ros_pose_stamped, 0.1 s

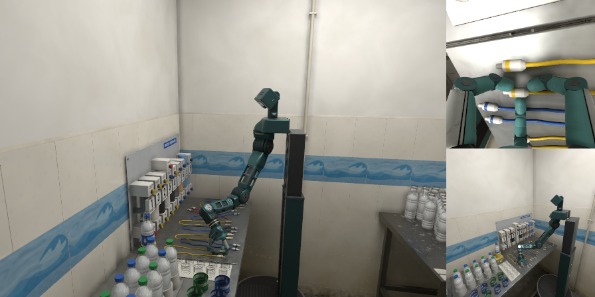R 292 395 2, -17 1 -98, 73 -67 -14, 26, tips 0 -21 137, 18 10 137, -19 11 137. Base. Camera 140 1747 849, 11 -97 -20, -99 -11 1
pose: {position: {x: 0.2924, y: 0.3948, z: 0.0018}, orientation: {x: -0.910, y: -0.405, z: 0.077, w: 0.042}}
gripper: {position: 0.0257}
thumb: {thumb_x: 0.0000, thumb_y: -0.0210, thumb_z: 0.1368}
index: {index_x: 0.0180, index_y: 0.0104, index_z: 0.1366}
middle: {middle_x: -0.0189, middle_y: 0.0109, middle_z: 0.1368}
base: {forward: 0.0000, left: 0.0000, turn_left: 0.000}

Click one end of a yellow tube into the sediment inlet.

pose: {position: {x: 0.2925, y: 0.3950, z: 0.0008}, orientation: {x: -0.910, y: -0.405, z: 0.077, w: 0.042}}
gripper: {position: 0.0178}
thumb: {thumb_x: 0.0000, thumb_y: -0.0167, thumb_z: 0.1368}
index: {index_x: 0.0140, index_y: 0.0079, index_z: 0.1365}
middle: {middle_x: -0.0144, middle_y: 0.0084, middle_z: 0.1367}
